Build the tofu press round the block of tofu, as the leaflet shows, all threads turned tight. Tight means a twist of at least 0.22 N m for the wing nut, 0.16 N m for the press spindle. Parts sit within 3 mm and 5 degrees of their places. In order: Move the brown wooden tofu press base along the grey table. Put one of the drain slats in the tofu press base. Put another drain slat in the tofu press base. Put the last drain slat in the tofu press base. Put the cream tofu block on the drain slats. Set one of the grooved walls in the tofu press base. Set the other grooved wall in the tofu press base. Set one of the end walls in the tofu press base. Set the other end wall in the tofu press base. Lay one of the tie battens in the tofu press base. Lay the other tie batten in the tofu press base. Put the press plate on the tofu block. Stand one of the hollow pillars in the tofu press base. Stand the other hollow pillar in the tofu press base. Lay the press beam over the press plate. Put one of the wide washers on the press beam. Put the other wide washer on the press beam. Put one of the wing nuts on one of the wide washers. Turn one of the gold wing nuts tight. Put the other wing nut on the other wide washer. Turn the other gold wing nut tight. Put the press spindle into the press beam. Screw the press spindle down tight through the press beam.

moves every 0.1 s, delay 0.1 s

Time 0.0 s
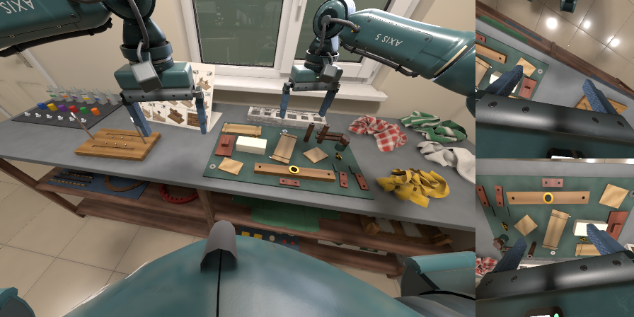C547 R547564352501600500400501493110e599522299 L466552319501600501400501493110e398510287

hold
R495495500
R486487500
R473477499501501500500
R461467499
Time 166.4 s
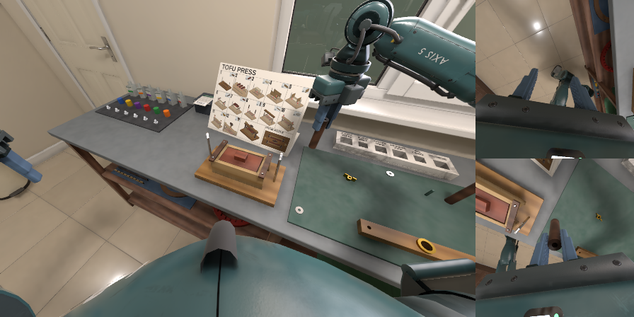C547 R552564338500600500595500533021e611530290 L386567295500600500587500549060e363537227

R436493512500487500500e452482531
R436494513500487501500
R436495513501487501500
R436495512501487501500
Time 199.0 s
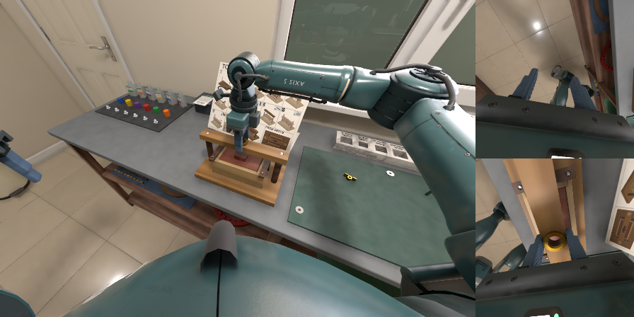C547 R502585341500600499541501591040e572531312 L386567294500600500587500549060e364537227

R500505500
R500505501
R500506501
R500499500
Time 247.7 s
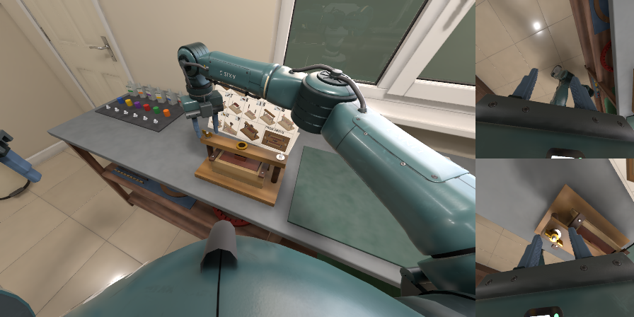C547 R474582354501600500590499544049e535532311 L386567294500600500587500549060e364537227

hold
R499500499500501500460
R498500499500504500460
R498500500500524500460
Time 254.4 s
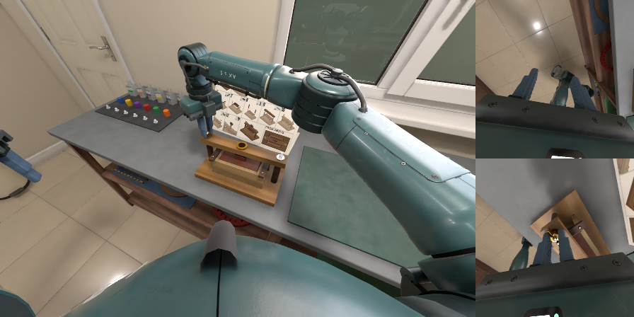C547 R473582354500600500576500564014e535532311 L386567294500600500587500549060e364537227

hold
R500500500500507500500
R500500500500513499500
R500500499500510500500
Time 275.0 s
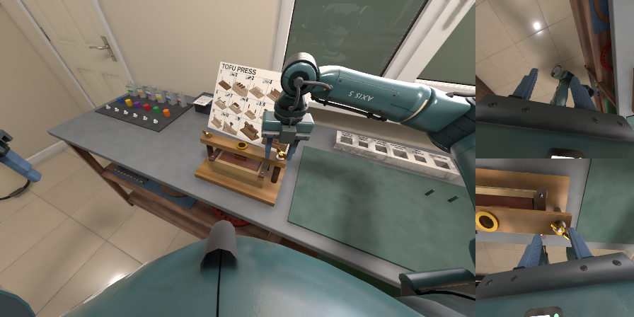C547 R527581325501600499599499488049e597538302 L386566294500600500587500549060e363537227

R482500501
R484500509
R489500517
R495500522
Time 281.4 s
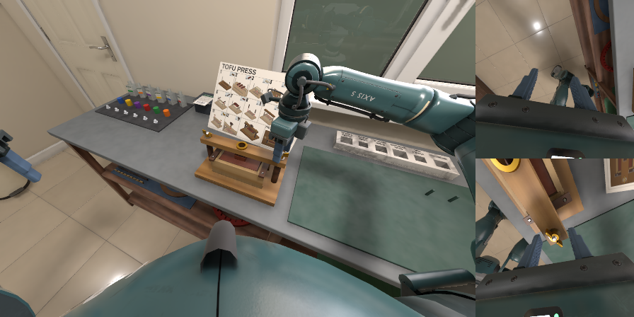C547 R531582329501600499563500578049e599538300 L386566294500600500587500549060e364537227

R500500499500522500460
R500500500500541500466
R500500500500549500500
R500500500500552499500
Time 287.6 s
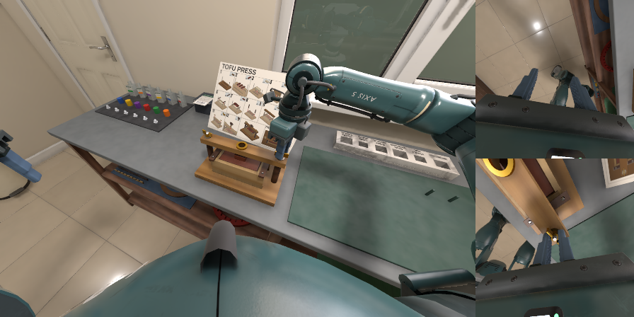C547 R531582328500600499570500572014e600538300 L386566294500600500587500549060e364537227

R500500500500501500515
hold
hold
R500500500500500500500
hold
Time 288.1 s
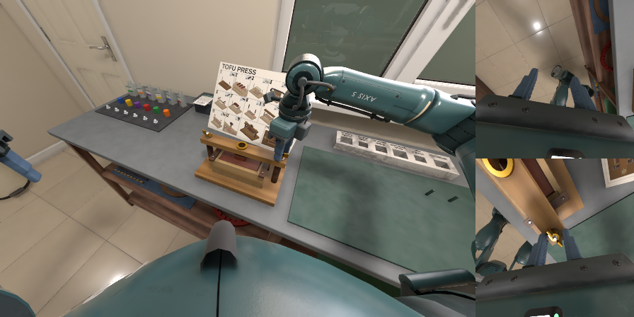C547 R531582328500600499570500571029e600538300 L386566294500600500587500549060e364537227

hold
R501489500
R503480499
R511479497500499500500
R522484495500498500540
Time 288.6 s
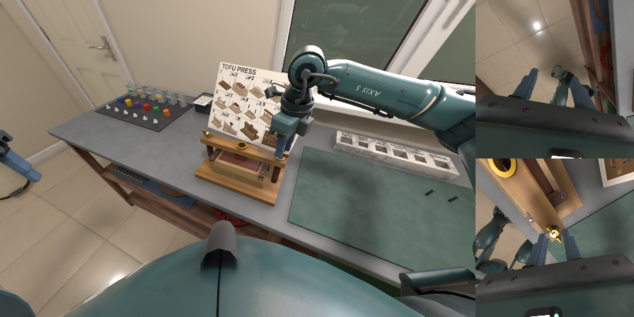C547 R531578328500600499570500571029e600536300 L386566294500600500587500549060e364537227

R537491493500497500540
R550497490500497500536
R558501488500497500500
R560503487500496500500
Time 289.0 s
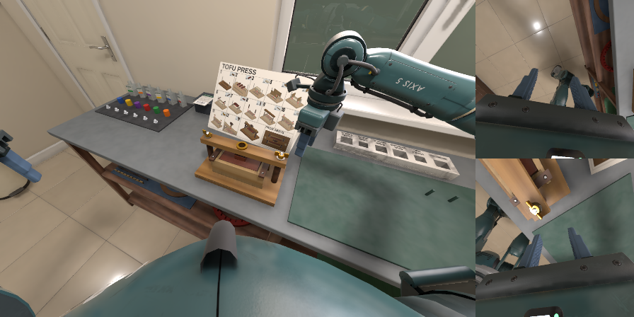C547 R547573325500600499567500574052e612536290 L386567294500600500587500549060e364537227

R561503487500496500500
R562503487500496500500
R562504487500496499500
R561505488500496499500
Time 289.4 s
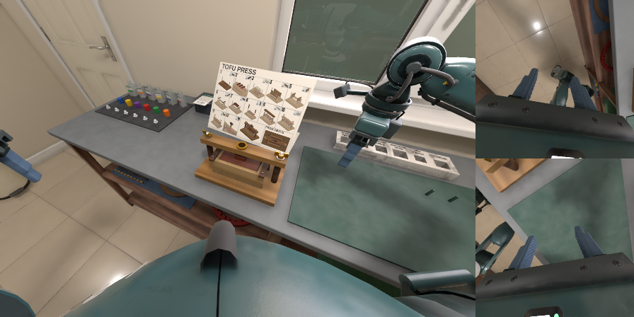C547 R577575318500600500562501578070e629537262 L386566294500600500587500549060e364537227

R560506488500496499500
R561507487500496500500
R561507488500496500500
R560507488500495499500
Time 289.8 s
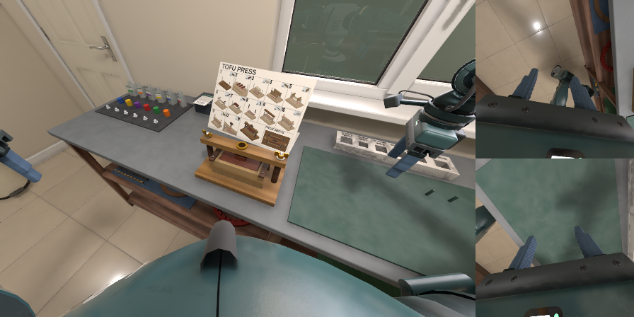C547 R601577314500600500558500581070e632537246 L386566294500600500587500549060e364537227

R560509488500495499500e501501473 Le501500500
R561510487500496500500
R561510488500496500500
R560511488500496499500
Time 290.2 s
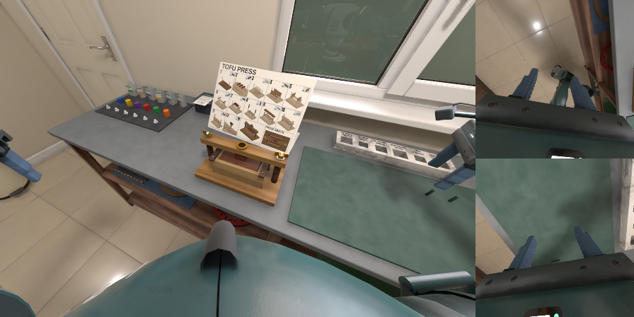C547 R628581308499600500553501585070e633536233 L386566294500600500587500549060e364537227

R560512488500496499500
R560512488500496499500
R560513488501496499500
R558513489501496499500
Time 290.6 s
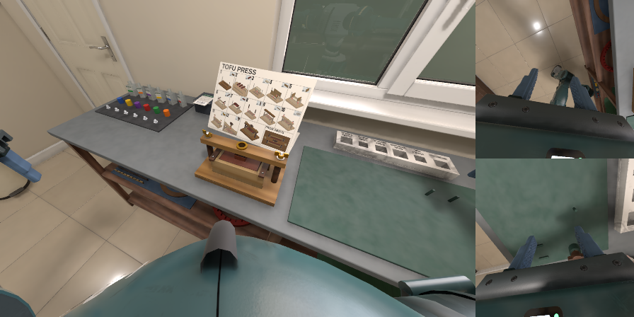C547 R655586302500600499548501588070e633535230 L386566294500600500587500549060e364537227

R554513490500496500500
R549512492500496500500
R536509495500497499500
R523506497500498499500
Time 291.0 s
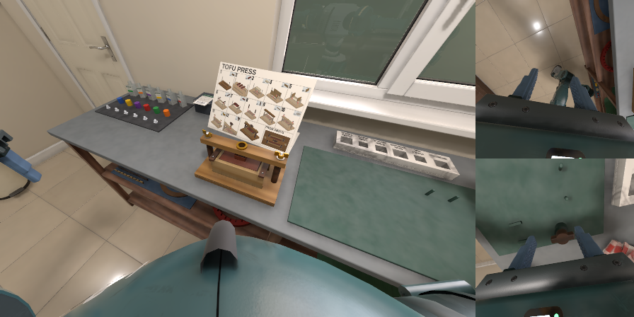C547 R680592297499600500542501591070e633536238 L386566294500600500587500549060e364537227

R511502500
hold
hold
hold
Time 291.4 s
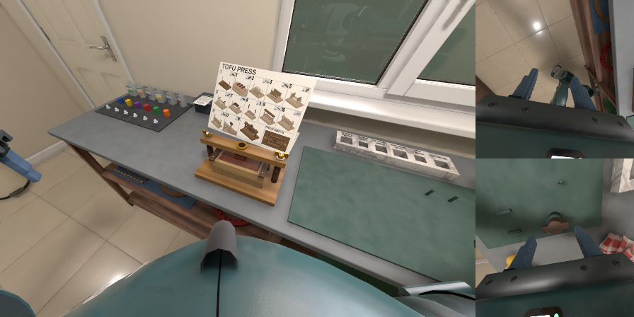C547 R686593296500600500541500591070e633537243 L386566294500600500587500549060e364537227

hold
hold
R500510500
R500519500500499500500
R500523501
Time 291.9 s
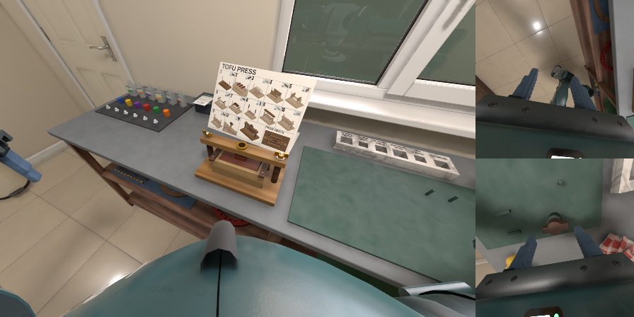C547 R686595296500600500541500591070e633537243 L386566294500600500587500549060e364537227

R500523501
R500519500
R501513500
R500507500
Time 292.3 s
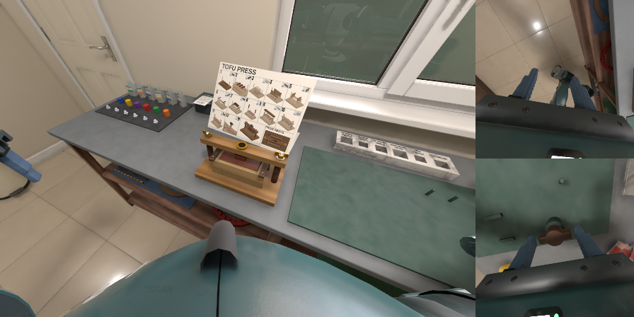C547 R686605296500600500540500592070e633538245 L386566294500600500587500549060e364537227

hold
hold
R500499500500500500460
R500500500500500500460
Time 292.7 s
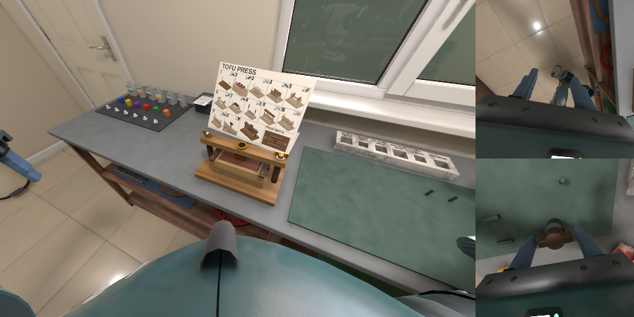C547 R686606296500600500540500592070e633538245 L386566294500600500587500549060e364537227

R500500500500500500460
R500500500500500500460
R500500500500500500490
R500500500500500500490
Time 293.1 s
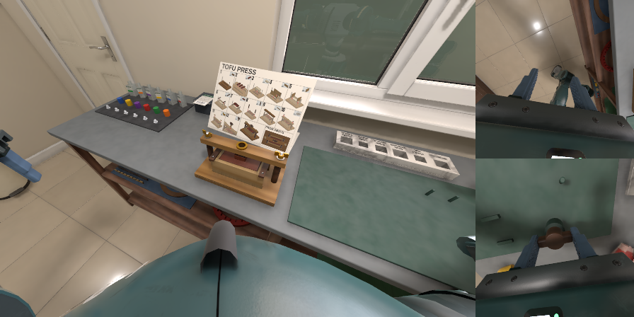C547 R686606296500600500540500592057e633538245 L386566294500600500587500549060e364537227

R500500500500500500490
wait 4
R500490500
R500481500
R500475500
R499473500
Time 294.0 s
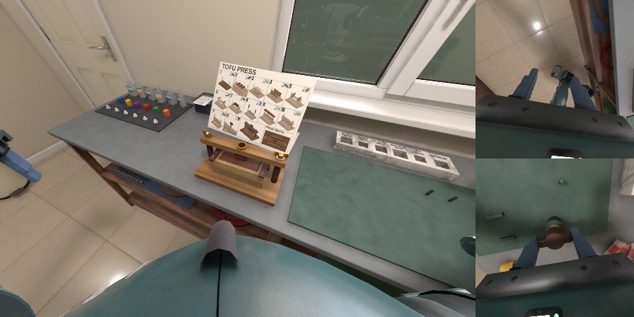C547 R686599296500600500540500592057e633537243 L386566294500600500587500549060e364537227

R497474500500499500500
R492476501500497500500
R480481505500494500500e501500486
R467486508500491500500e501501481
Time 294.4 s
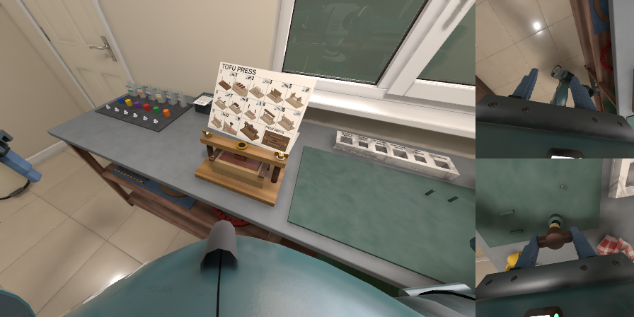C547 R683589297500600500537500593057e633536241 L386566294500600500587500549060e363536227

R454489511500487500500e501500479
R444490514500484500500e501499483
R440491515500483501500
R439491515500483501500
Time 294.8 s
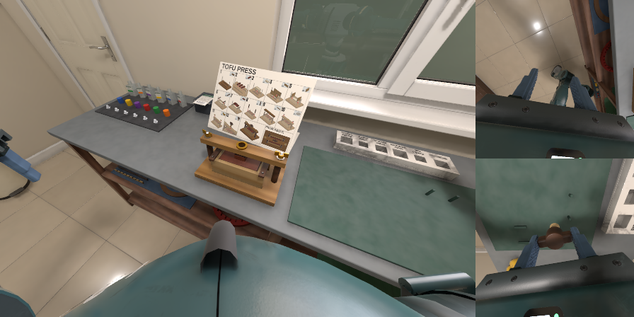C547 R662584302501600500517499599057e633536233 L386566295500600500587500549060e364537227

R440491514499483501500
R439490515499483501500
R440490515500483501500
R439490515500483501500
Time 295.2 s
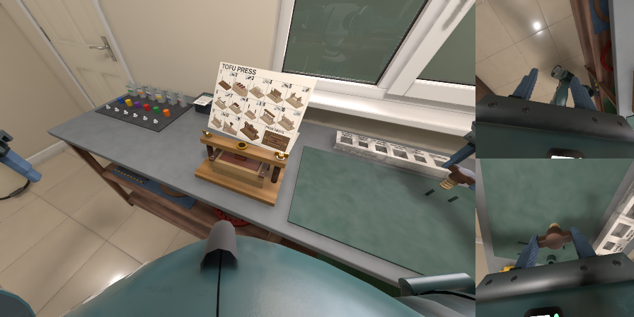C547 R632579309501600500488500599057e633536234 L386566294500600500587500549060e364537227

R439490515500483501500
R440491515500483501500
R440491515500483501500
R440490515500483500500
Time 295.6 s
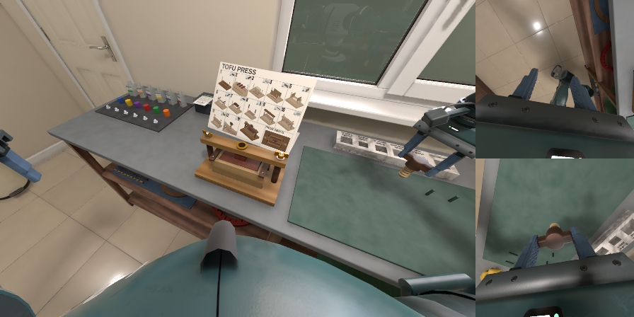C547 R605575316500600500462500593057e632537247 L386566294500600500587500549060e364537227

R440490515500483500500e490499544
R439490515500482501500e486496546 Le500499499
R440490515500482501500e482495547
R440490515500483500500
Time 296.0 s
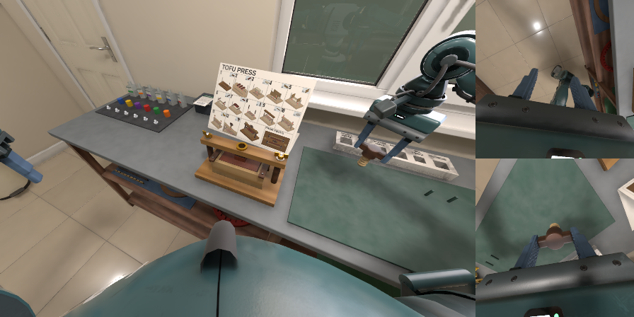C547 R582572322500600500441500581057e629536262 L386567294500600500587500549060e363536227

R440489514500484500500
R440489515500483500500
R441490515500483501500e464486543
R440491515500483501500e462481538
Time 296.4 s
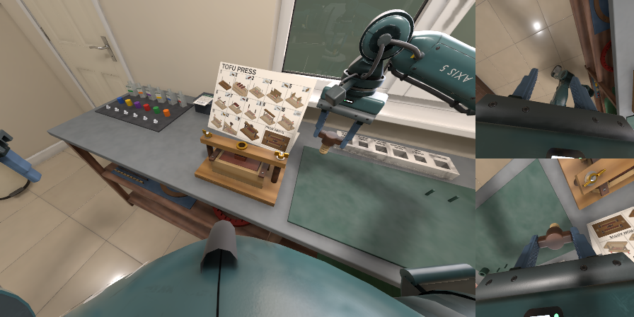C547 R552566329500600500420501560057e612532289 L386566294500600500587500549060e363536227

R440492514500483501500e458478534
R440494514500483501500e453482532
R440499515501483500500e451490529
R441505515501483500500
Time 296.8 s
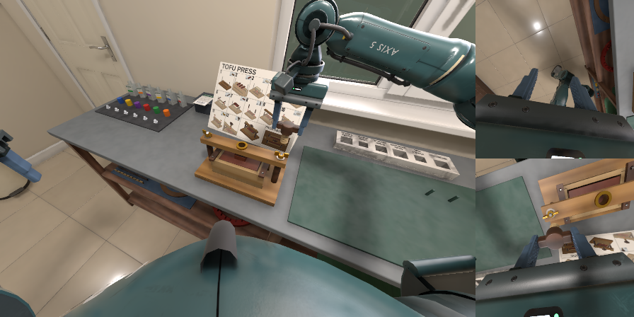C547 R529563335500600499409501541057e597525301 L386566294500600500587500549060e364537227

R445508514500484501500
R452508512500487501500
R466510509501490501500
R480510505501494500500
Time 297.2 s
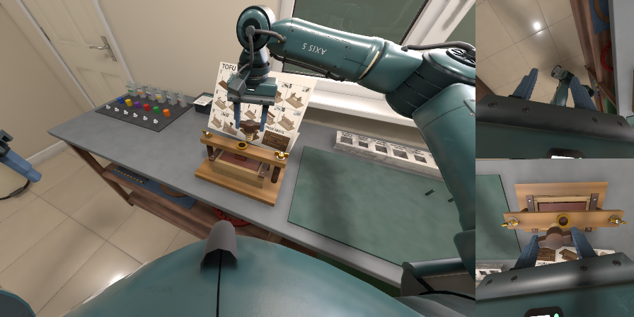C547 R506567340500600500402500519057e576525310 L386566294500600500587500549060e364537227

R492507503
hold
hold
hold
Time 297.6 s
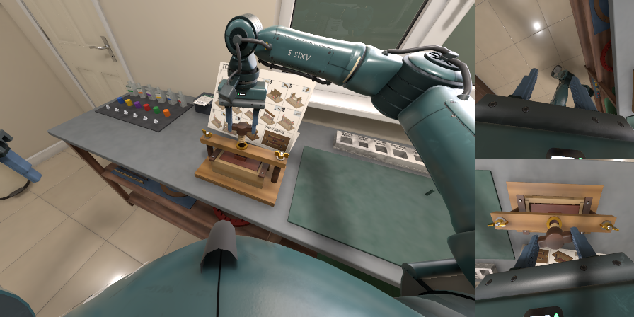C547 R502569341500600500401500516057e570526312 L386566294500600500587500549060e364537227

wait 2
R500501500
R500503500
R501505500
R501505500
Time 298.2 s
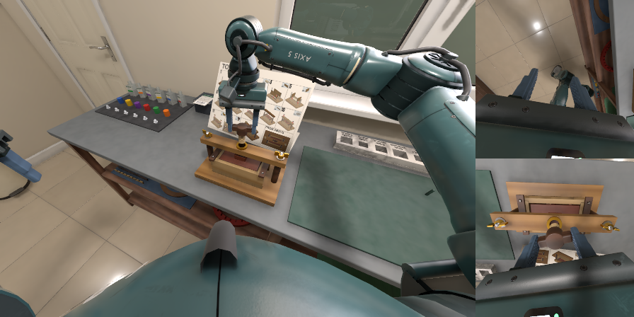C547 R502570341500600500401500516057e571527312 L386566294500600500587500549060e364537227

R501505500
R500506500
R500506500
R501506500
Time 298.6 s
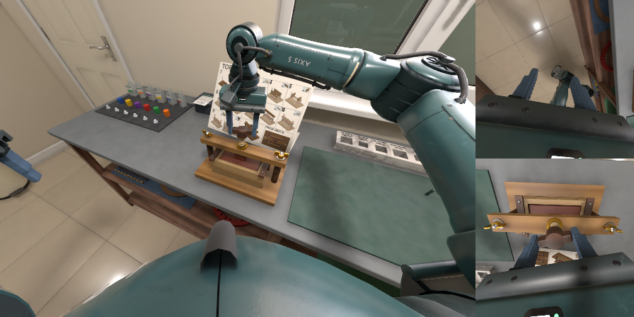C547 R502572341500600500401500516058e571528312 L386566294500600500587500549060e364537227

R500500500
hold
hold
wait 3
R501500500500506500500
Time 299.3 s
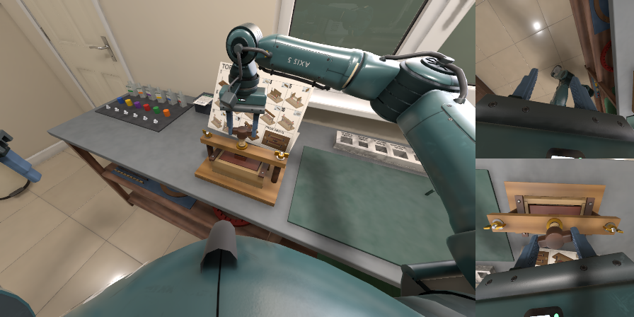C547 R502572341500600500401500516057e571528312 L386566294500600500587500549060e364537227

R501500500500523500500
R501501500499539500500
R501501500499545500500
R501501500500546500500
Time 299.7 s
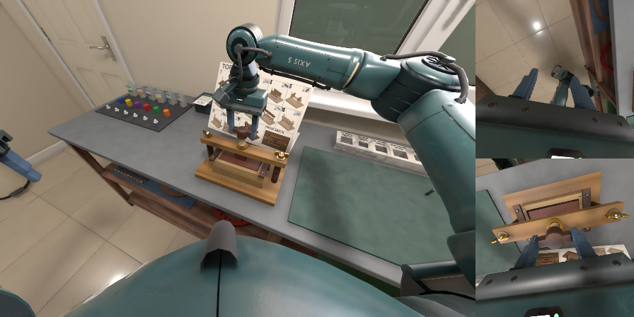C547 R502573341500600500412500547057e571527312 L386566294500600500587500549060e364537227

R501501500500546500500
R501501500499546500500
R501501500499546500500
R501501500499546500500
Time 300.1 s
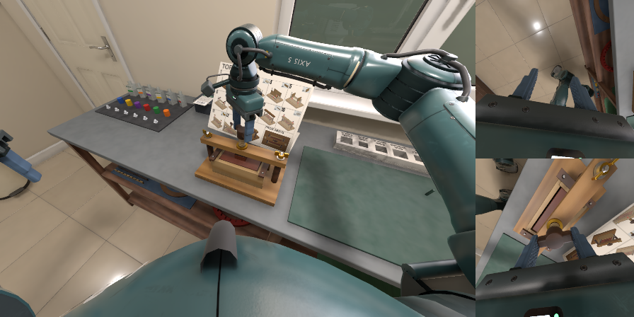C547 R502573341500600500463500593057e571527312 L386567294500600500587500549060e364537227

R501501500499545500500
R501501500499546500500
R501501500499546500500
R500501500500546500500
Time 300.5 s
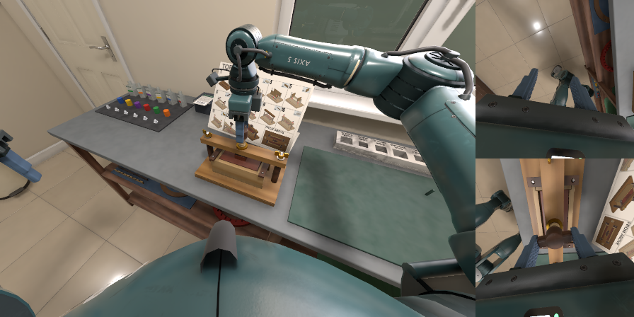C547 R502573341501600500532499595057e571526312 L386567294500600500587500549060e364537227

R500500500500547500500
R500501500500546500500
R501501500500545500500
R501501500500546500500
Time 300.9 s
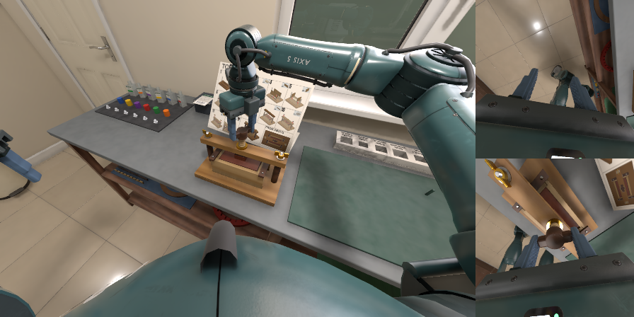C547 R502573341501600500590499544057e571525311 L386566294500600500587500549060e364537227

R500500500500546500500
R500500500500534501500
R500500500500515501500
hold
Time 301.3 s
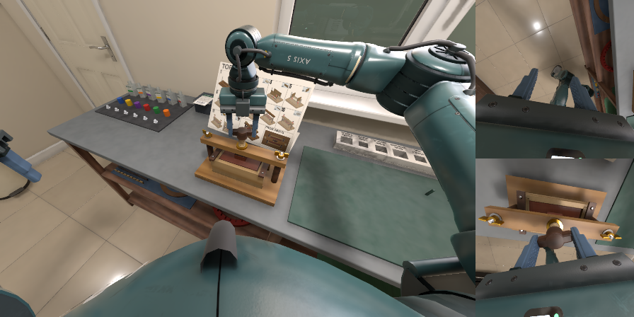C547 R502573341501600500599499489057e571524311 L386566294500600500587500549060e364537227

hold
R500500500500500500510
hold
R500500500500500501500
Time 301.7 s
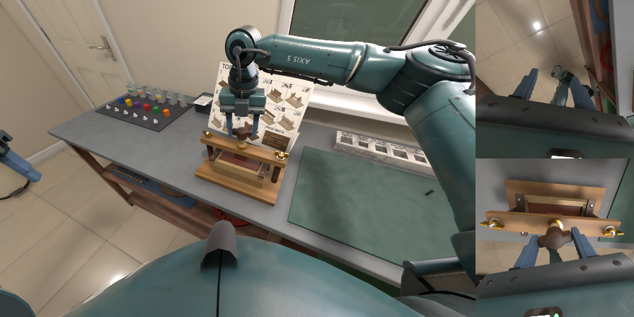C547 R502573341502600500599498488063e571524311 L386566294500600500587500549060e364537227

hold
R500499497
R499496486
R501493477500499501500
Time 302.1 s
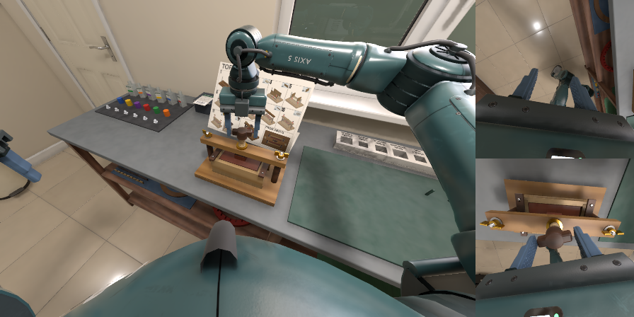C547 R502573341501600500599499488067e572524311 L386566294500600500587500549060e364537227

R514495479
R524498487499500500500
R512500500
R495500511
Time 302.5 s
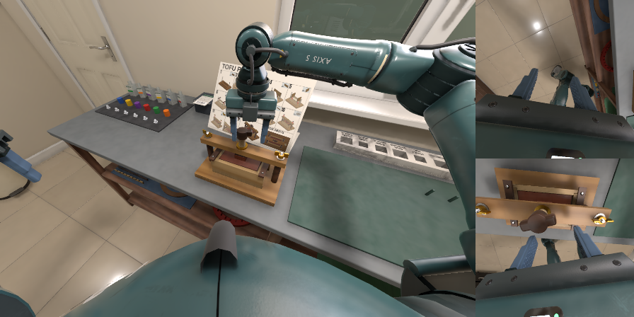C547 R508571333500600500599500489067e579523309 L386566294500600500587500549060e363537227

R488500520
R492501526
R502501529
R511501527
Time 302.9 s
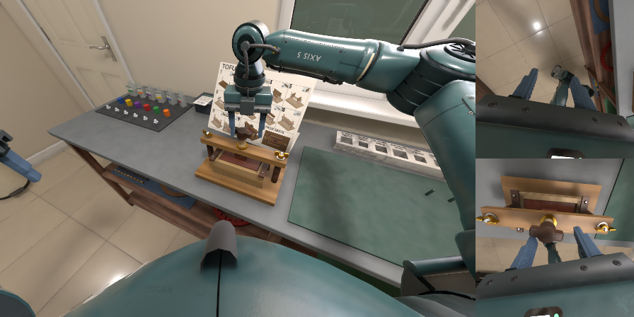C547 R505571340500600499599500489067e574523311 L386566294500600500587500549060e364537227

R519501520
R524501511
R525501498
R523501487
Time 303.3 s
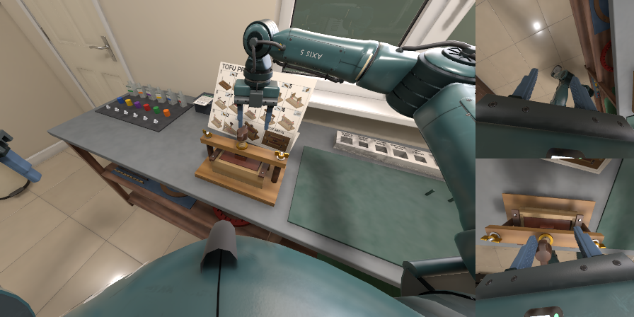C547 R512572349500600499599500489067e576524310 L386566294500600500587500549060e364537227

R516501477
R507501472
R496501470
R488500472
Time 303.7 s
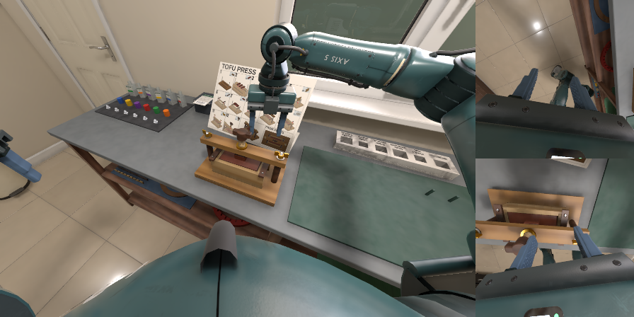C547 R519572340500600500599500489067e586525306 L386566294500600500587500549060e363537227

R481500479
R476501489e483495506
R475502502
R477501513
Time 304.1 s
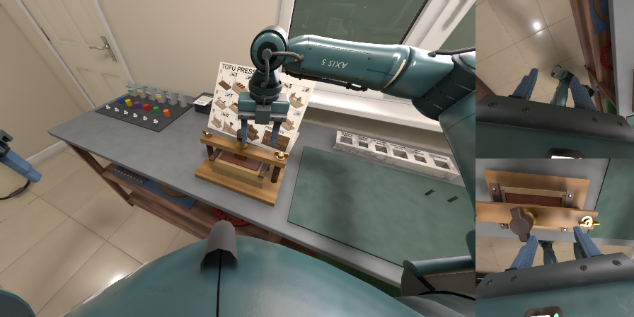C547 R512573331500600500599500489067e583524308 L386566294500600500587500549060e363537227

R484501523
R493501528
R503501530
R512501528
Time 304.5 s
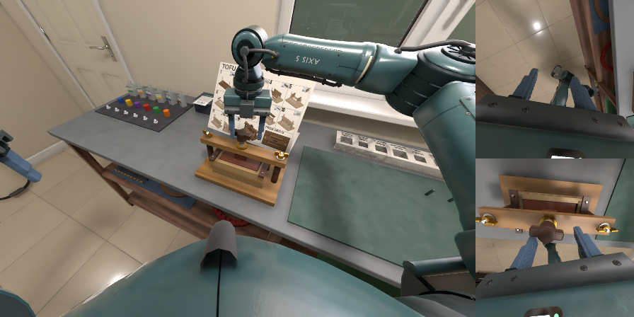C547 R505573340500600499599499489067e574524311 L386567294500600500587500549060e364537227

R520502521
R524502510
R525501498
R523500487
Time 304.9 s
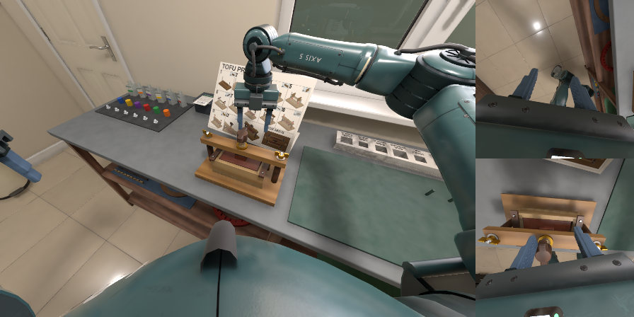C547 R512574349500600499599500489067e577525310 L386567294500600500587500549060e364537227

R516500478
R507501472
R497501470
R488500472
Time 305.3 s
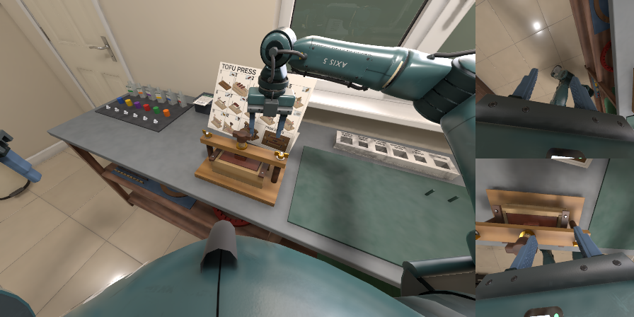C547 R519574340500600500599500489067e586525306 L386567294500600500587500549060e363537227

R480500479
R475501489
R475501502
R478501513
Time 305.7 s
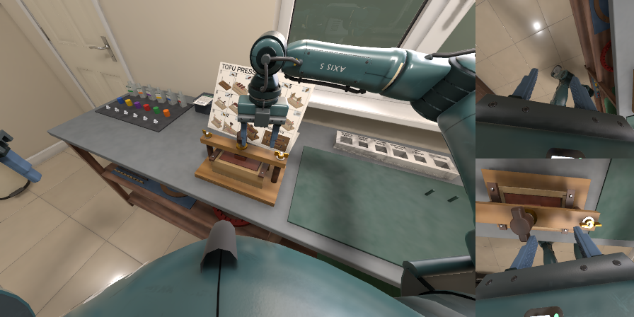C547 R510574332500600499599500489067e581525309 L386567294500600500587500549060e364537227

R484501522
R493501528
R504501530
R511502526
